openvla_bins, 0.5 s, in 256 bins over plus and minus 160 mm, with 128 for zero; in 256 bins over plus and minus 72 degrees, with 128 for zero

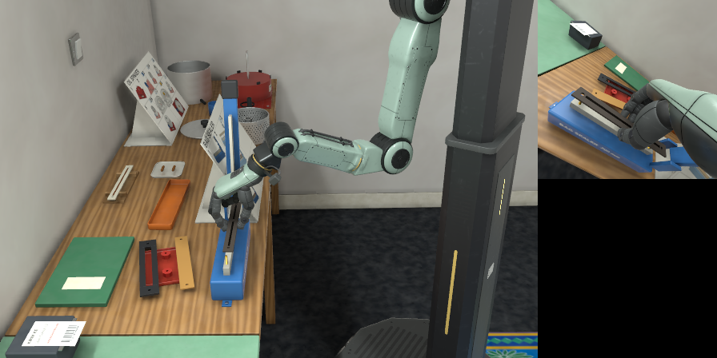R -94 115 1536, 0 88 47, -100 -2 4, 20, tips 20 37 148, 30 76 150, 8 76 149, -13 51 67. Base. Camera 941, -4 -89 -46

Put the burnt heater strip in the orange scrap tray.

194 69 139 127 131 119 12 128 128 128 128 128 128 128 128 128 128 128 128 128 128 128
